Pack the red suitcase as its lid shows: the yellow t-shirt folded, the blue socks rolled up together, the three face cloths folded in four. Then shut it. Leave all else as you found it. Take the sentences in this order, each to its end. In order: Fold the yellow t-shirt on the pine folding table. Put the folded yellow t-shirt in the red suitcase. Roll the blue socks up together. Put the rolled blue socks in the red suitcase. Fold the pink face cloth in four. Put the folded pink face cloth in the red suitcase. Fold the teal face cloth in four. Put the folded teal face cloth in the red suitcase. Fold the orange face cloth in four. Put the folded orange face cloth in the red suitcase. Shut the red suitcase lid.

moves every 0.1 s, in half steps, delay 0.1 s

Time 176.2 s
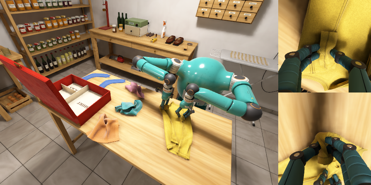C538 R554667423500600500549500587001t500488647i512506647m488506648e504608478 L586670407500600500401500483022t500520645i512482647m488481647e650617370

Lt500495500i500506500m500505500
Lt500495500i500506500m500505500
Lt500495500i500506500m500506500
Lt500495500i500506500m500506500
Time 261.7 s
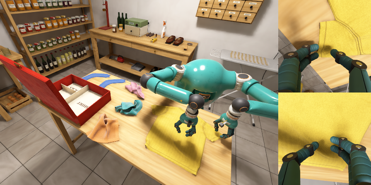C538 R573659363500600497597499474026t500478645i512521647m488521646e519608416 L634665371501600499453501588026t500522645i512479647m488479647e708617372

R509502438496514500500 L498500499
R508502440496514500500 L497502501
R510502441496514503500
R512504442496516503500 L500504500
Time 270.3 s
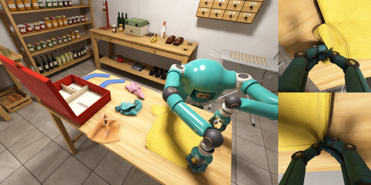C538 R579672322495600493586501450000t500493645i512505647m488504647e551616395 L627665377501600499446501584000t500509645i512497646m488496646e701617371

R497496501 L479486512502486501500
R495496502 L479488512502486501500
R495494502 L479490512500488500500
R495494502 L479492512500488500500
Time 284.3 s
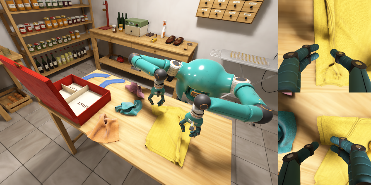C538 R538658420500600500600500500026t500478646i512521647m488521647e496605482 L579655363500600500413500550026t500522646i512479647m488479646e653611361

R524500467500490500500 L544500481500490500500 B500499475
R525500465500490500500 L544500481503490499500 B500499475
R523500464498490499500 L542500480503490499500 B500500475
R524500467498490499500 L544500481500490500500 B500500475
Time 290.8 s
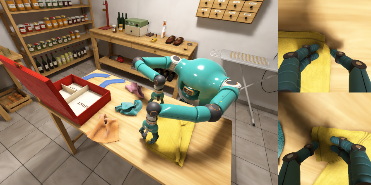C538 R540672426501600500600499507026t500478646i512521647m488521647e503616491 L523670359497600492413501549026t500522646i512479647m488479646e599619367

hold
R498504499 L500502500
R498506499 L501506498
R500506500 L501508498
R500506500 L500506500
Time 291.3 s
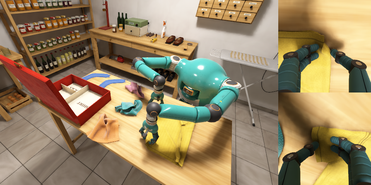C538 R540673426501600500600499507026t500478646i512521647m488521647e503617491 L523671358497600492413501549026t500522646i512479647m488479646e600619367

R500508500 L500506500
R500508500 L498508499
hold
hold
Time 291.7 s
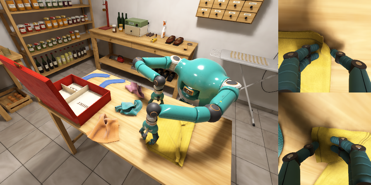C538 R540673426501600500600499506026t500478645i512521647m488521647e503617491 L524672358497600492413502549026t500522646i512479647m488479646e599620367

Lm500500501
hold
Lm500499502
Rm500500499
L498508499
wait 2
R500506500502500501500m500500501
R500506500501500503500
hold
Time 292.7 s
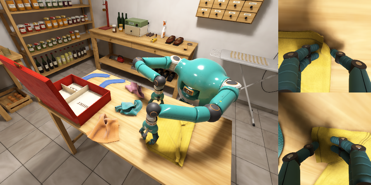C538 R540673426500600500600500506026t500478645i512521647m488521646e504617491 L524671358497600492413502549026t500522645i512479647m488479646e599620367

R500508500
hold
Ri500501500
hold
Lm500498501
Rt500504500i500497500m500496500 Lt500496500i500504500m500504501
R502506501t500505500i500496500m500495500 L501508498t500495500i500505500m500505500
Rt500505500i500496500 L504508497t500495500i500505500m500505500
R504508502t500505500i500496500m500495500 Lt500495500i500505500m500505500
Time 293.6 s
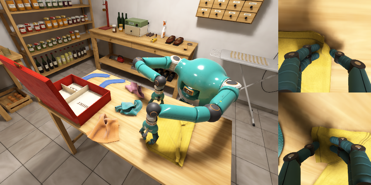C538 R540673426499600500600501506021t500480645i512519646m488518646e504617491 L524671358497600492413502549020t500519646i512482647m488481647e599619367

R504506502t500505500i500496500m500495500 L501508498t500495500i500505500m500504500
R504506500t500504500i500496500 L503506499t500495500i500505500m500504500
R504508500t500504500i500496500m500495500 L504506497t500495500i500505500m500504501
R506508501t500504500i500496500m500495500 L504506497t500495500i500505500
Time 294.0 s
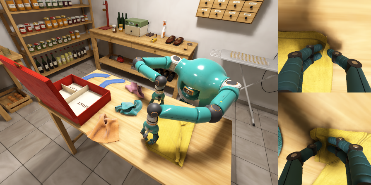C538 R541673426499600500600501506011t500486645i512514646m488513646e504617490 L525671358497600492413502549009t500513646i512487647m488486646e600620366

R505506503t500504500i500496500 L504508497t500495500i500505500m500503501
R504506502t500504500i500496500m500495500 L502508496t500495500i500505500m500504501
R504508502t500504500i500496500m500495500 L502506496t500494500i500506500
R504508500t500504500i500496500m500495500 L504508497t500494500i500506500m500504501
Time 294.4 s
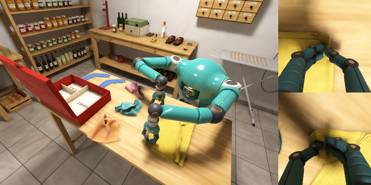C538 R542673426499600500600501506002t500490645i512510646m488509646e504617490 L525671357497600492413501549000t500508646i512492647m488491646e601620365

R504506500t500500501i500496500m500495500 L504508497t500498499i500507499m500499500
R506508501t500499500i500496500m500494500 L504508495t500486493i500511495m500508496
R506508501i500495500m500494499 Lt500476486i500519490m500516492
Ri500495500 L504508497t500469481i500524486m500522489
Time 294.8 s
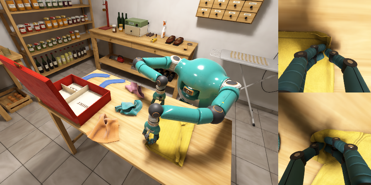C538 R543673426499600499600501506000t500489646i512507647m488505647e504617489 L526671357497600492413501549000t500508647i512495648m488493646e602620364

R502506501i500495500
Rt500512495i500493496m500491496
Rt500522489i500486492m500484492 Li500523487
Rt500529483i500480488m500478487 Lm500519490
Ri500481489
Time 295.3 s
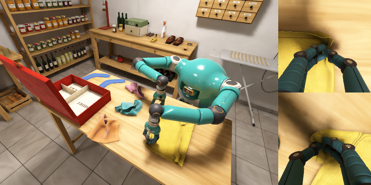C538 R544673426499600500600501506000t500490645i512503646m488503647e504617489 L526671357497600492413501549000t500506646i512495647m488495645e603620364

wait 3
R500504500
R503496499500502500500 L502504496
R506486496500504500500 L502500496
R510476493500508500500 L502496496
R512470492500510500500 L502492496
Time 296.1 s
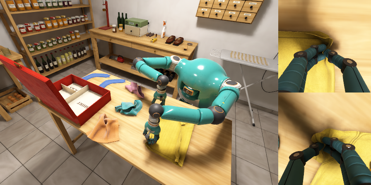C538 R545670426499600500600501503000t500490645i512503646m488502647e505616488 L526671357497600492413501549000t500505646i512495647m488495645e603619364

R515472492500510500500 L501490498
R515476492503512499500 L501492498
R516480490503512499500 L501494498
R518484491500512500500 L503494499
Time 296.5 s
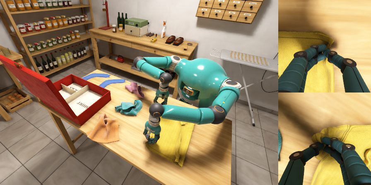C538 R548665424500600500600500496000t500490645i512503646m488502647e506613485 L527670356497600492413501549000t500505646i512496647m488495645e603619364

R518486491500514500500 L503496499
R520486490500514500500 L503496499
R518490489500514500500 L503496499
R518492491500512500500 L503496499
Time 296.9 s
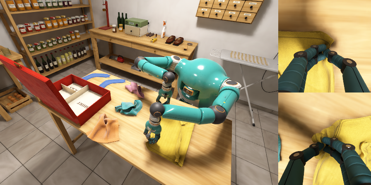C538 R552662422500600500599500486000t500490645i512503646m488502647e508611482 L527668356497600492413501549000t500505646i512496647m488495645e603618364

R518492491500512500500 L503496499
R518492491500514500500 L503496499
R518494491500514500500 L504496497
R518496491500512500500 L504498497
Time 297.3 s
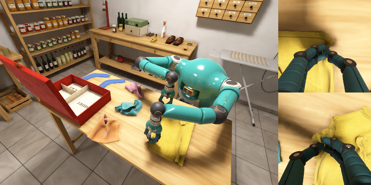C538 R555661420500600501597500476000t500490645i512503646m488502647e509610478 L528668356497600492413501549000t500505646i512496647m488495645e604618363

R518496489500512500500 L504496497
R518496489500514500500 L504496497
R518496491500514500500 L505496498
R518498491500512500500 L505498498
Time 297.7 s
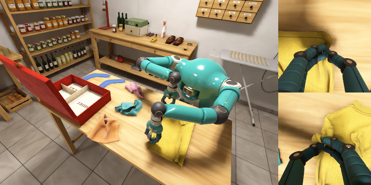C538 R559660417500600501594501467000t500490645i512503646m488502647e512609474 L529667355497600492413501549000t500505646i512496647m488495645e604617362

R518500491500512500500 L504500497
R518500491500514500500 L504500497
R518500491498514499500 L505498498
R518500491498512499500 L505498498
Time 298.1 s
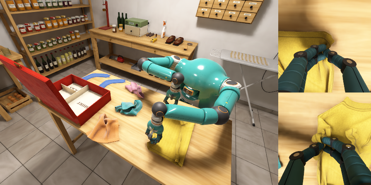C538 R563659415500600501591500458000t500490645i512503646m488502647e514608471 L530666355497600492413501549000t500505646i512496647m488495645e605617362

R518500491500512500500e514490484 L506498496
R518500491500514500500 L506498496
R518500491500514500500 L506498496
R516500490500512500500 L505500498
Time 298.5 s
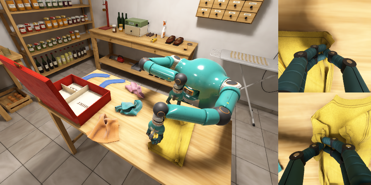C538 R567659413500600500586500449000t500490645i512503646m488502647e516607468 L531666354497600492413501549000t500505646i512496647m488495645e607617361

R518500491500512500500 L505500498
R518500491500514500500 L505500498
R518502491500514500500 L506500496
R518504489500512500500 L506502496
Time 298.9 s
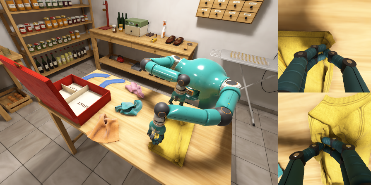C538 R571659411500600500581500441000t500490645i512503646m488502647e519606465 L532666354497600492413501549000t500505646i512496647m488495645e608617360

R518504489500512500500 L506502496
R518506491500512500500 L506502496
R518508491500514500500 L506502496
R518508491500514500500t500526485 L506504496
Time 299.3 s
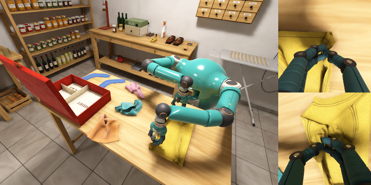C538 R575661409500600500574500433000t500490645i512503646m488502647e522606460 L534666353497600492413501549000t500505646i512496647m488495645e610617359

R518508491500514500500 L506504496
R516510490500512500500 L506504496
R518512491500512500500 L505504498
R518512491500514500500 L505504498
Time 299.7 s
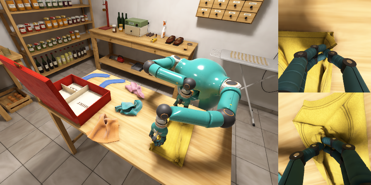C538 R578663407500600501568501427000t500491645i512503646m488502647e524607458 L535667352497600492413501549000t500505646i512496647m488495645e611618358

R518514491500514500500 L506504496
R518516491500512500500 L504506495
R512514492500510500500 L504504497
R510510493500508500500 L503502499
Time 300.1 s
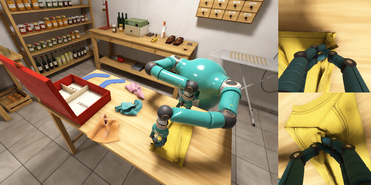C538 R582666405500600501561501421000t500491645i512503646m488502647e527608455 L536668351497600492413501549000t500505646i512496647m488495645e612618357

hold
R503502499
hold
hold
R504500497498502499500 L504500495
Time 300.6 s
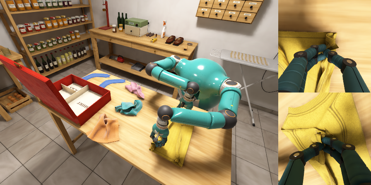C538 R583667404500600501559501419000t500491645i512503646m488502647e528609454 L536668351497600492413501549000t500505646i512496647m488495645e612618357

R506500496498504499500 L510498493
R509500495500504500500 L512498492
R509500495500504500500 L512498492
R509500495500504500500 L511500492
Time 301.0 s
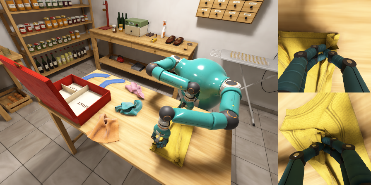C538 R584667403500600500557500418000t500491645i512503646m488502647e529609453 L538668350497600492413501549000t500505646i512496647m488495645e614618356

R509500495500504500500 L510500493
R509500495500504500500 L510500493
R509502495500504500500 L510502493
R509504495500504500500 L510504493
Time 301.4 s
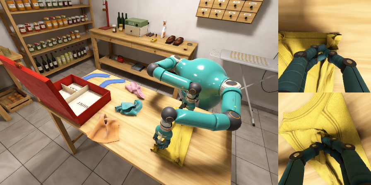C538 R586667402500600500554500416000t500491645i512503646m488502647e530609452 L540668348497600492413501549000t500505646i512496647m488495645e616618354

R509506495500504500500 L510504493
R510508493498504499500 L512506492
R509508495498504499500 L510506493
R505504498500502500500 L506504496
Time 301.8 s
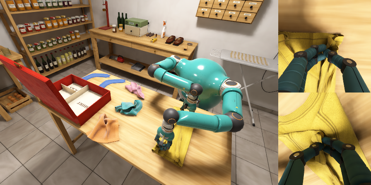C538 R588668401501600499552499414000t500491645i512503646m488502647e532609451 L543669347497600492413501549000t500505646i512496647m488495645e618618353

hold
R500500500
hold
Rm500479488 Lt500473483i500522488
R501500498t500518490i500489493m500487492 Lt500481488i500514492m500512494
R504500497t500504497i500503498m500503498e506494496 L503500499t500499496i500499497m500498499
R504500495t500493500i500513501m500514500e506494496 L504500497t500511499i500489499m500489501
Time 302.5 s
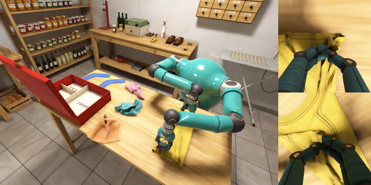C538 R589668401501600500551499414000t500490645i512503646m488502647e532610450 L543669347497600492413501549000t500505646i512496647m488495645e619619353

Rt500490501i500514501m500515500e503496499 L504500497t500514500i500487500m500487502
R502500496t500489502i500512502m500513501 L504500497t500513501i500487501m500488502
R503498495t500495501i500505501m500505501 L504498497t500505501i500494501m500495501
Rt500499500i500501500 Li500499500m500499500
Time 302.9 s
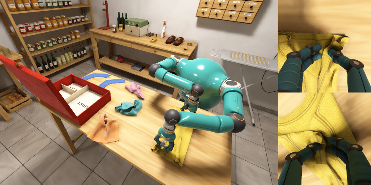C538 R589668400501600500551499414019t500481645i512517647m488518646e534609449 L544669346497600492413501549019t500519645i512483646m488483647e620618352

Rt500501500m500499500 Li500501500
hold
hold
hold
R500480500 L502480501
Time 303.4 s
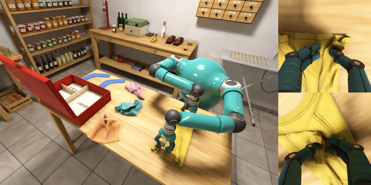C538 R590668400501600500551499414018t500482646i512517647m488517647e534609449 L544669346497600492413501549019t500518646i512483646m488483647e620618352

R500460500 L506462501
R500456500500494500500 L509456500500496500500
R498466499500488500500 L511466501500492500500
R495474497500482500500 L513476500502490501500
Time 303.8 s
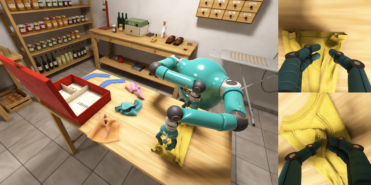C538 R590661400501600500554499416018t500482646i512517647m488517647e534605450 L546662346497600492412501547019t500518646i512483646m488483647e621615352

R490480498500478500500 L517480497502486501500
R485486500500476500500 L517484497502486501500
R480488500502474501500 L517486497502486501500
R477488498502474501500 L518488495502486501500
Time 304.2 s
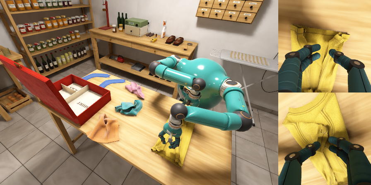C538 R587657399500600500567499426018t500482646i512517647m488517647e533604451 L549658346497600493408500539019t500518646i512483646m488483647e624613351

R475490497500476500500 L520490496502486501500
R472492498500476500500 L520492496503486499500
R472494498500476500500 L520494496503486499500
R471494495500476500500e488496512 L520494496502486501500
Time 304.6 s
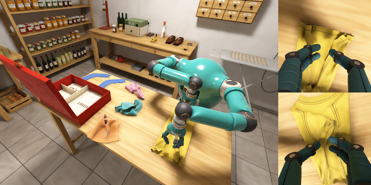C538 R581655399500600500579500439018t500482646i512517647m488517647e531604452 L553656345497600494404499529019t500518646i512483646m488483647e627613349

R471496495500476500500 L520496494502486501500
R476498495500474500500 L520498496502486501500
R476498495500474500500 L519498498502484501500
R476500495497476501500 L519498498502484501500
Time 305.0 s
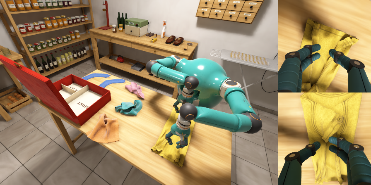C538 R576654398500600500589500455018t500482646i512517647m488517647e529604454 L557655344497600495402498518019t500518646i512483646m488483647e632612348

R477500494497476501500 L519500498502484501500
R477500492498476499500 L519500498504484502500
R477500492498476499500 L516500499504484502500
R477500492496476500500 L516500499504484502500
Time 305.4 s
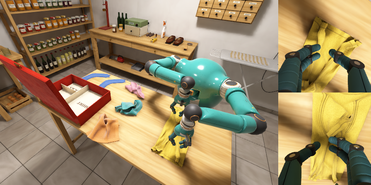C538 R570654396500600499596499472018t500482646i512517647m488517647e527606456 L561655343496600496400497506019t500518646i512483646m488483647e636612347

R477500492496476500500 L518500499501484503500
R476500489498476499500 L518500499501484503500
R476500489498476499500 L518500499504484502500
R476500489496474500500 L518500499504484502500
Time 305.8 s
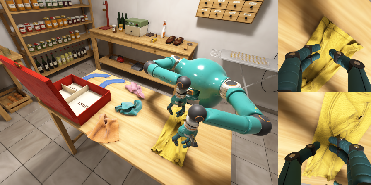C538 R565654394501600497599498490018t500482646i512517647m488517647e525607457 L565655343495600497400495494019t500518646i512483646m488483647e640612346

R476500489496474500500e492498507 L518500499502484501500
R475500488498476499500 L515500500501484503500
R475502486498476499500 L516500499503484504500
R475504486496476500500 L518502499504484502500
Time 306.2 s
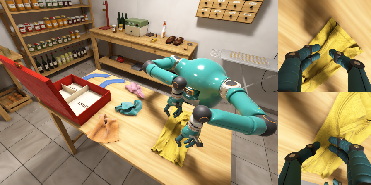C538 R559654391503600495599498511018t500482646i512517647m488517647e523608459 L569655343493600498402493481019t500518646i512483646m488483647e646612345

R475502486496476500500 L518500499504484502500
R475500486497476501500 L516500503502484501500
R478500485498476499500 L515500500501484503500
R482502487498480499500 L513500501501486503500
